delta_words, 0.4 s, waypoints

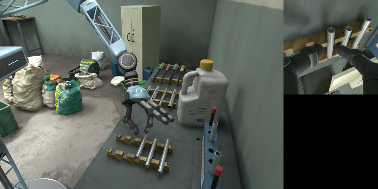R -4 470 558, 21 79 -58, 86 -43 -28, 24, tips 0 -25 176, 30 124 157, 0 22 178, -30 124 158. Camera 1364, 0 49 87, 100 0 0

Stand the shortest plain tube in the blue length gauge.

R right 6 down 3 away 11 tipnear 3 cw 2 tipleft 1 close 1t500500500i500500501m500499500r500501499
